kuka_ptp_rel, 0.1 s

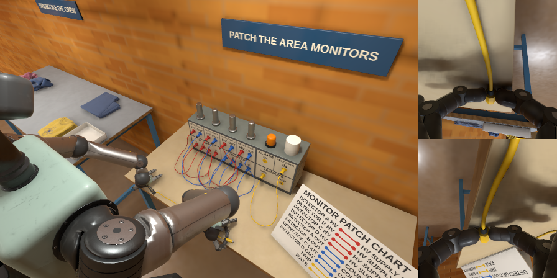R joints 60 10 -126 76 -75 -45 158, 434 -220 4, 29 -51 -81, 93 33 13, 9, tips 0 -18 128, 23 96 135, 0 9 129, -23 90 139. L joints 40 39 -86 81 -63 -66 115, 440 363 4, 22 54 -82, -96 25 -9, 9, tips 0 18 128, 23 -101 131, 0 -9 129, -23 -91 139. Torso joints 929. Base. Camera 63 -505 1071, 56 48 -68, 59 -80 -9

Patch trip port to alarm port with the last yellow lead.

R: GRIP(0.0)
R: SET_middle({middle_x 0.0, middle_y -1.1, middle_z -0.8})
R: SET_ring({ring_x 0.0, ring_y -1.8, ring_z 0.6})
L: GRIP(0.0)
L: SET_thumb({thumb_x 0.0, thumb_y -1.1, thumb_z -0.4})
L: SET_ring({ring_x 0.0, ring_y 2.4, ring_z 1.5})
